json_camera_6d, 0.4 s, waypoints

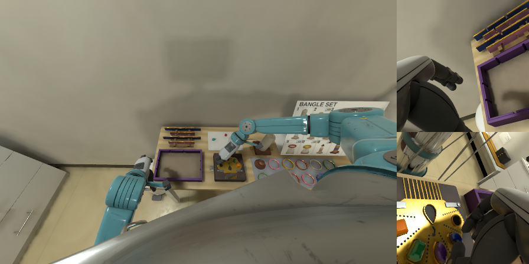R 126 139 673, -7 50 86, -78 51 -36, 9, tips 18 30 106, 18 64 108, 7 43 73. L -188 169 531, 0 57 82, 33 77 -54, 96, tips 15 12 123, 21 -106 124, 4 -106 125. Base. Camera 1482, 0 -57 -82
{"right": {"position": [0.126, 0.139, 0.673], "rotation": [0.621, 0.699, -0.355, -0.781, 0.512, -0.357], "gripper": 0.009, "thumb": [0.018, 0.030, 0.106], "index": [0.018, 0.064, 0.108], "middle": [0.007, 0.043, 0.073]}, "left": {"position": [-0.188, 0.169, 0.531], "rotation": [0.942, -0.274, 0.192, 0.335, 0.772, -0.541], "gripper": 0.096, "thumb": [0.015, 0.012, 0.123], "index": [0.021, -0.106, 0.124], "middle": [0.004, -0.106, 0.125]}, "base": [0.000, 0.000, 0.000]}

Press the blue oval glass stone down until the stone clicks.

{"right": {"position": [0.140, 0.128, 0.675], "rotation": [0.625, 0.640, -0.447, -0.780, 0.515, -0.354], "gripper": 0.009, "thumb": [0.018, 0.030, 0.106], "index": [0.017, 0.064, 0.107], "middle": [0.007, 0.043, 0.075]}, "left": {"position": [-0.188, 0.169, 0.531], "rotation": [0.942, -0.274, 0.192, 0.335, 0.772, -0.541], "gripper": 0.096, "thumb": [0.015, 0.012, 0.123], "index": [0.021, -0.106, 0.124], "middle": [0.004, -0.106, 0.125]}, "base": [0.000, 0.000, 0.000]}
